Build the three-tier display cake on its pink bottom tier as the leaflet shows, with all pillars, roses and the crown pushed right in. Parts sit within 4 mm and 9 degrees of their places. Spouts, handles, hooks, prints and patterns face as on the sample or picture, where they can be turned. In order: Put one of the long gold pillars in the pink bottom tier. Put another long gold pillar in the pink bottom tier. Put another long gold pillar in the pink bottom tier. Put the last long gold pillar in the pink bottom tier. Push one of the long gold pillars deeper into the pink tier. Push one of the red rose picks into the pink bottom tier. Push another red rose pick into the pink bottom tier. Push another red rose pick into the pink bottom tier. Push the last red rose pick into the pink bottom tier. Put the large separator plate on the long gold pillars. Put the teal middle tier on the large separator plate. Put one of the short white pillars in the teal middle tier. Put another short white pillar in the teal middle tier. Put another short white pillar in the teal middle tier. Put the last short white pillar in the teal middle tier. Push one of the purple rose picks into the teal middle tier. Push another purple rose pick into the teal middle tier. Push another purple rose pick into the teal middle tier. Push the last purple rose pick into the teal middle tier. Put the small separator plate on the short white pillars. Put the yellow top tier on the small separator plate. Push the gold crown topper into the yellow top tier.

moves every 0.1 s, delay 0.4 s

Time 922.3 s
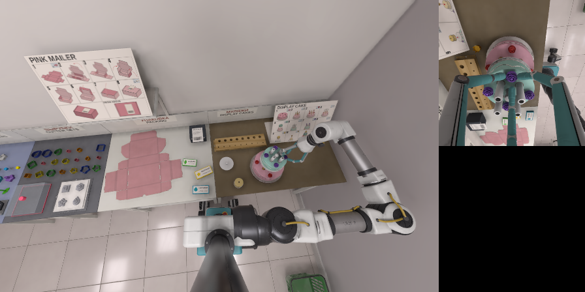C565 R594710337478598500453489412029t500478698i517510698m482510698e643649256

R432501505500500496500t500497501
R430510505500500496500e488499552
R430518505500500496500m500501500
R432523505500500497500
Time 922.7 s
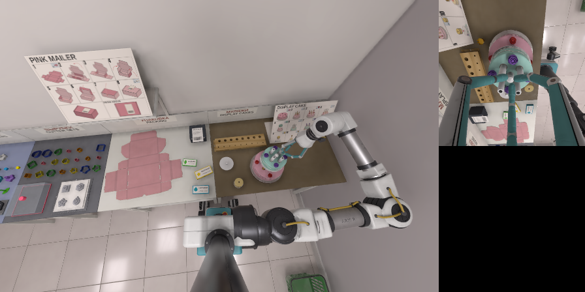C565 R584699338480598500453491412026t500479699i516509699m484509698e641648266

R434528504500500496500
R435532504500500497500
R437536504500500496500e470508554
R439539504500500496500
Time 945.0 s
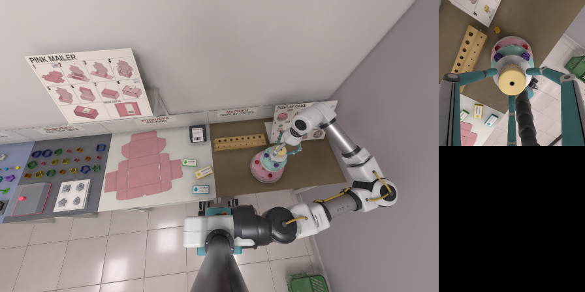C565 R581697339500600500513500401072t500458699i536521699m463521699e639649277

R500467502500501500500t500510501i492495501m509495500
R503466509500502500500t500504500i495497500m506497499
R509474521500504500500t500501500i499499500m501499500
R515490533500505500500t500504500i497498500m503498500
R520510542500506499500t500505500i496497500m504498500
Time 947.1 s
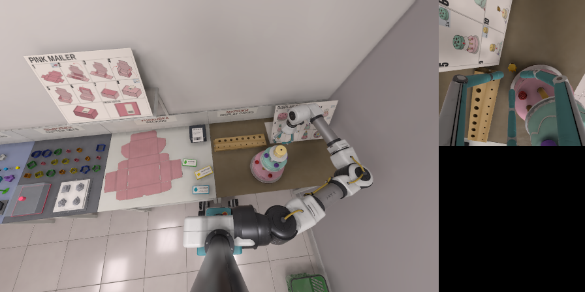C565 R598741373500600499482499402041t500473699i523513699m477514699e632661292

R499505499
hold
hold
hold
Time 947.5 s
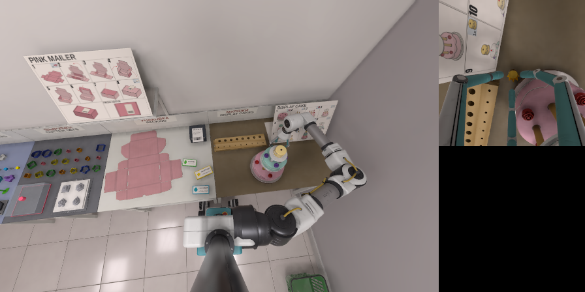C565 R598755373500600500481500402041t500473699i523513699m477514699e631665292

R499503497500502500500
R498508496500503500500
R499515495500504500500
R499520496500504500500
R499520498
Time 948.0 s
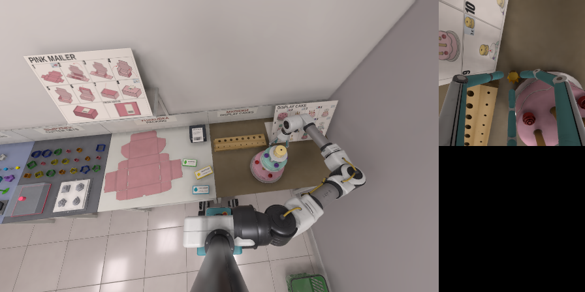C565 R598756374500600500481500402041t500473699i523513699m477514699e631665292

R498517499
R498510499
hold
hold
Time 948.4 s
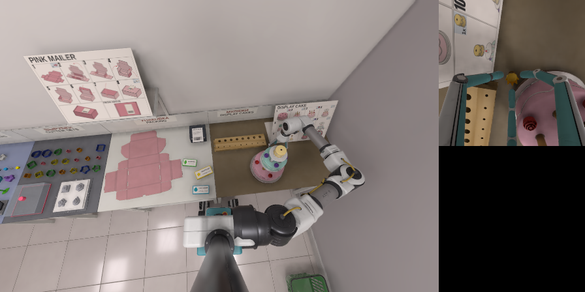C565 R598761373500600500477500403041t500473699i523513699m477514699e631667292

Rt500503500i498499500m501499500
Rt500508500i493496500m506496500
Rt500511500i490494500m509494500
Rt500505500i496498500m509495500
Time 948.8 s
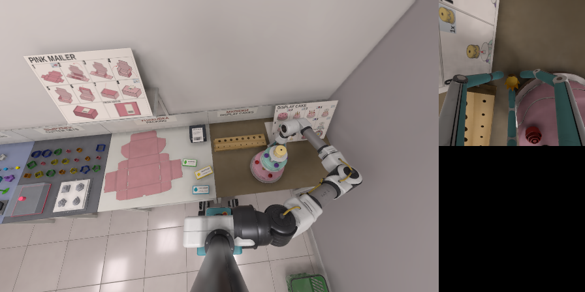C565 R597765373500600500477500403041t500473699i523513699m477514699e630669293

Rt500504500i496498500m504498500
Rt500503499i496498499
Rt500509497i489494496m508496497
Rt500512496i484491494m514492495
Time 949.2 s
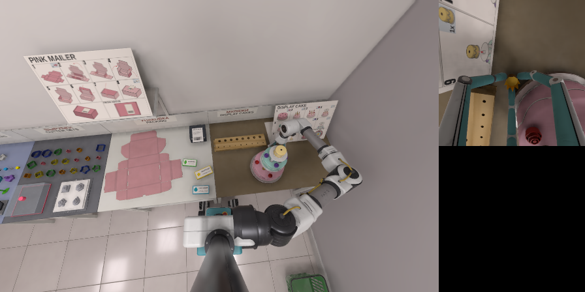C565 R597765373500600500477500403023t500483700i516509700m484509699e630668293

R499497499i485491494
R499491499m514492495
R499482499i486490495
R499466498i485490494m515492494
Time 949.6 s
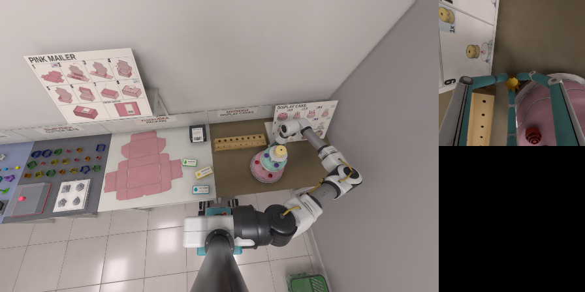C565 R597765373500600500477500403021t500485699i514509699m484509699e630668293

R498452498500501500500t500511496m515491494
R497440496i484490494
R496433494499501499500t500512496m515491494e506478494
R495430490499501499500m516491494
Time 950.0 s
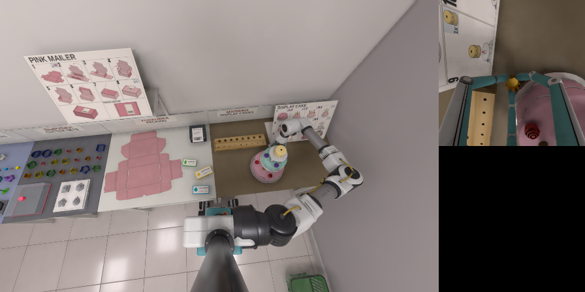C565 R597761372500600500477500403020t500485699i514508699m485509699e631667292

R493429488499501499500i483490493
R492430485i483489493m517490493
R491430483499501499500t500513496i482489493
R490431480
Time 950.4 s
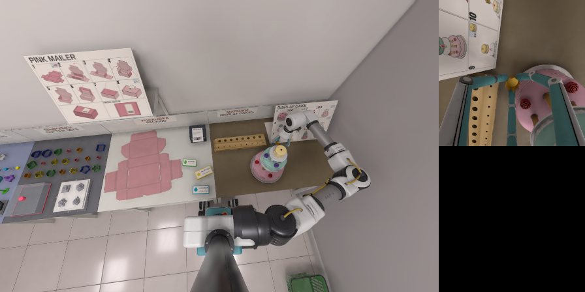C565 R597741371500600500475500403020t500485699i514508699m485509699e633661290

R488432477499502499500
R487434474t500515495i480488492m519489492
R485436471498502499500
R484438468
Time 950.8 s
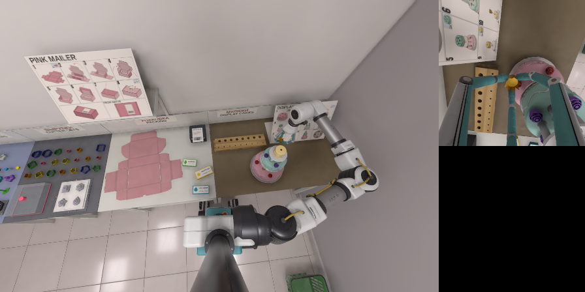C565 R594719366501600500474500403020t500485699i514508699m485509699e634655288

R482440464t500514495
R480445460499501500500
R479451458
R479464459499501499500
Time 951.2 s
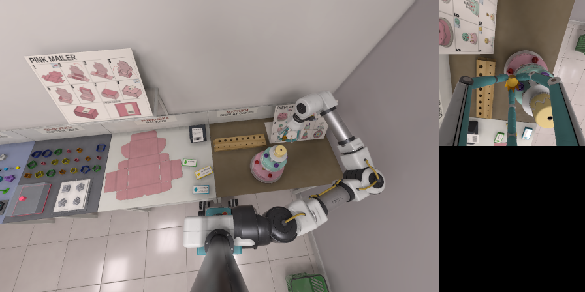C565 R590698358502600499472499404019t500485698i514508699m485508699e635650287

R482479464e505484485
R486496474
R492508484
R495510492
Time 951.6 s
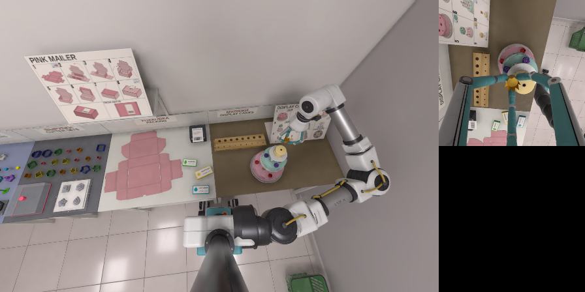C565 R584682345502600499471499404019t500485698i514508699m485509699e635646286

hold
hold
hold
hold
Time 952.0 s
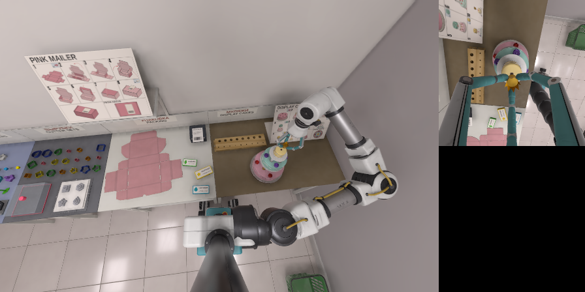C565 R581682338503600498471499404019t500485698i514508699m485509699e637643283

R499499499
R499500500499501501500t500517494i475485489m524486489
R500502500498503502500t500518494i474485488m525486489
R500504501498505504500
R500506501497506504500i474484488
R500506500
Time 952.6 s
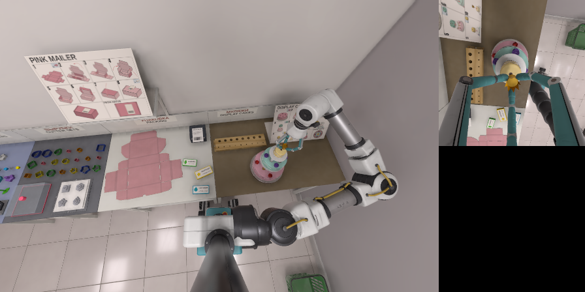C565 R581683338503600498471499404019t500485698i514508699m485508699e637643283

R499507500
R499506500
R499506499
R499506498
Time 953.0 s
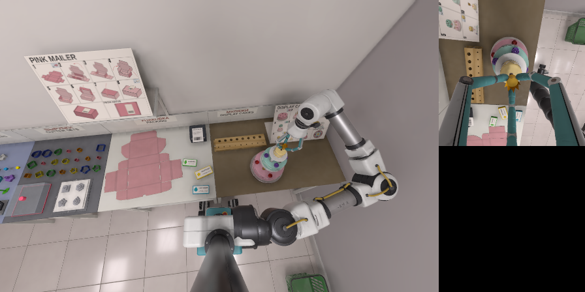C565 R581684339499600495466495406019t500485698i514508699m485508699e637644282

R499506498
R499507498
R499507498
R499508498
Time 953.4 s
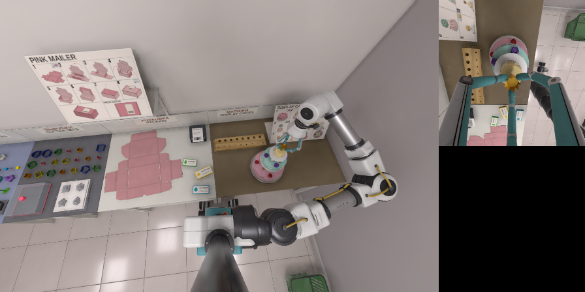C565 R581687339498600494466494406019t500485698i514508699m486508699e637645281

R499509498
R499510498
R499510498
R499509498
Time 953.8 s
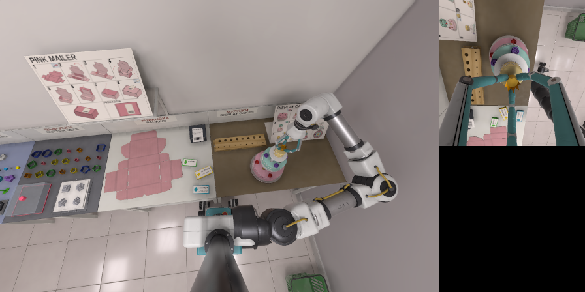C565 R581689339498600494466494406019t500485698i514508699m486508698e638646281

R499509498
R499508499
R499499499500500500500
Rt500519493i475485489
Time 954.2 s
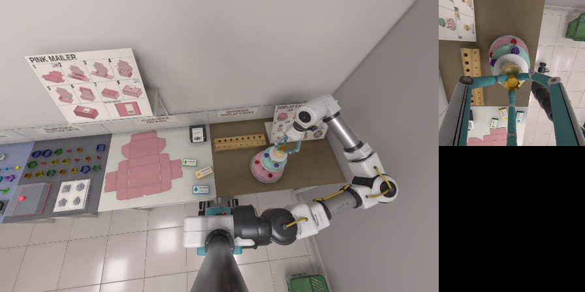C565 R581691339498600494466494406019t500485698i514508699m486508698e638646280

hold
hold
hold
hold
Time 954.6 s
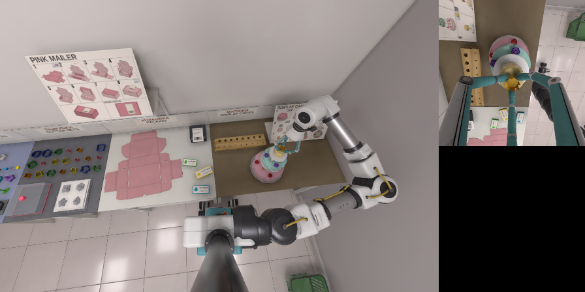C565 R581691339498600495465494406019t500485698i514508699m486508698e638646280

R499498498t500517494i477487490m522487491
Rt500508498i489494497m510494497
Rt500499500i500500501m500500501
Ri501500500m499501500
R498498499t500498499i501500499m499501499
Rt500498500i502501499m499501499
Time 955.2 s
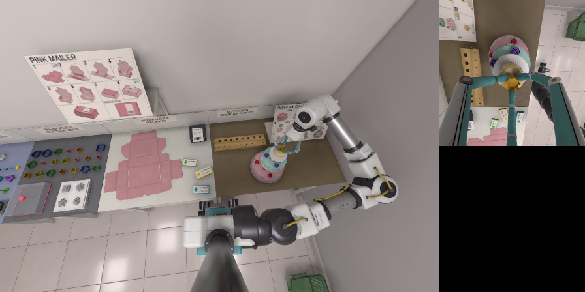C565 R581691339498600494465494406019t500485698i514509699m485509699e638646280

Rt500497500i503502500m497502500
Rt500490501i509505500m492505500
Rt500490501m493504501
Rm495503501
Ri502501501
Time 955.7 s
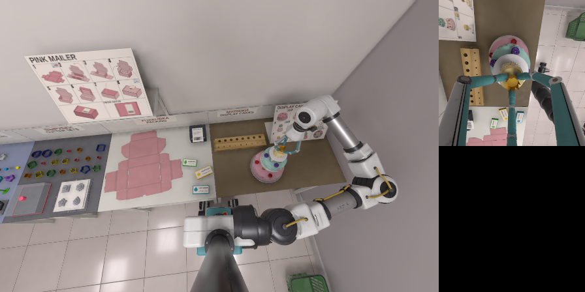C565 R581691339498600494465494406025t500482698i517510699m483510699e638646280

Rt500499500m499500500
hold
Rt500499500
hold
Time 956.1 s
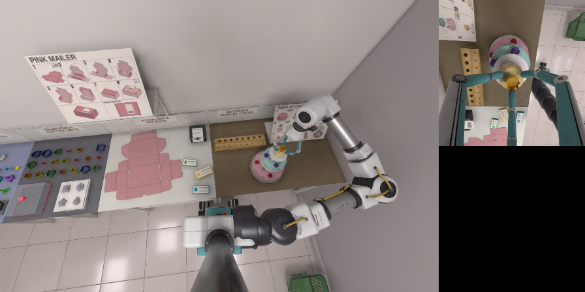C565 R581691339498600494465494406045t500471699i525515700m475514700e638646280

hold
R499492499
R499484499
R499472499
R498464498
R496464492e499489501
R493468483e501485494
R488472469e504484485
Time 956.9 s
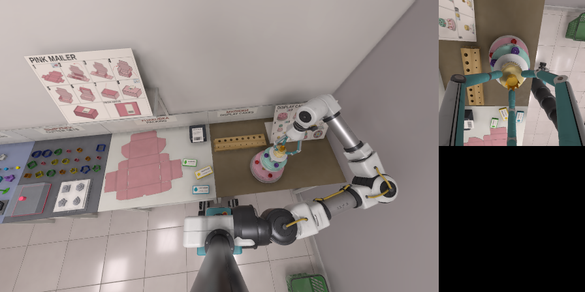C565 R581688339498600494466494406045t500471699i525515700m475514700e637645281

R484474457e504484481
R481477450e506487477
R481481451e506491478
R484487459e505493480
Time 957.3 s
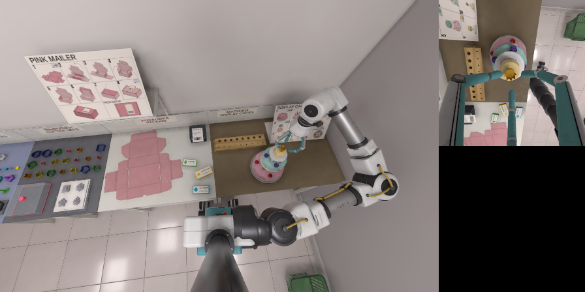C565 R580678336498600495465494406045t500471699i525515700m475514700e637641281

R488493469e504498485
R492497482e503501490
R496498491
hold
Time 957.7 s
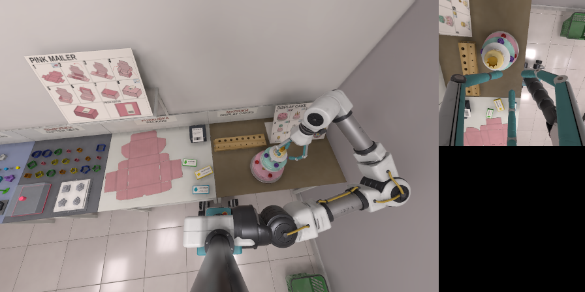C565 R575671321498600495465495406045t500471699i525515700m475514700e638636275

hold
hold
hold
hold
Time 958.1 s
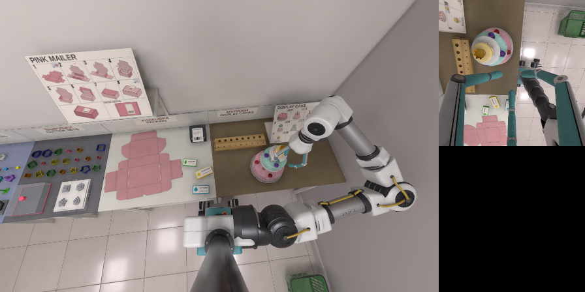C565 R573670315498600495466495406045t500471699i525515700m475514700e639636274

hold
hold
hold
hold
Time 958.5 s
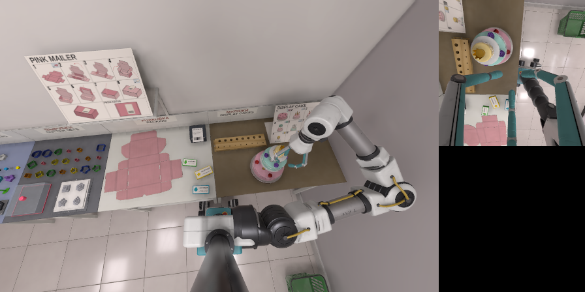C565 R573670315498600494465494406045t500471699i525515700m475514700e639636274

hold
hold
hold
hold
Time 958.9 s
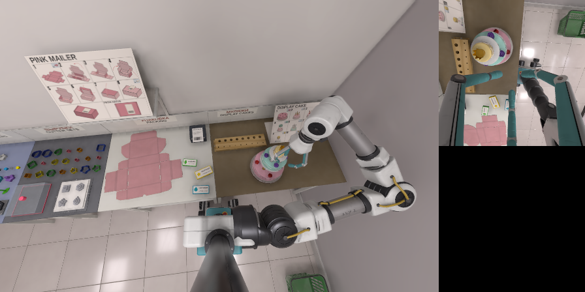C565 R573670315498600494465494406045t500471699i525515700m475514700e639636274

done
